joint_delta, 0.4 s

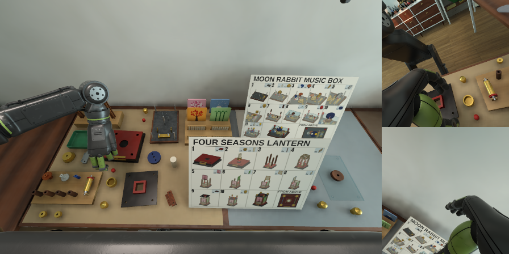R joints 116 49 -74 83 82 -97 32, 530 -290 571, -1 0 -100, 100 0 -1, 96, tips 15 -12 123, 21 106 124, 4 106 125, -13 107 122, -28 104 102. L joints 69 55 -85 100 103 -106 -116, 332 298 165, -2 16 -99, 97 22 1, 56, tips 15 -11 124, 24 -82 125, 6 -82 125, -10 -40 66, -21 -39 60. Torso joints 475. Base. Head 0 55. Camera 96 0 682, 57 0 -82, 0 -100 0

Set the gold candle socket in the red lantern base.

Rt500500500i500500500m500500500r500500500 L458489452545386505400501t500499500i500500500m500500500r500500500l500500500 B500500500 E499499
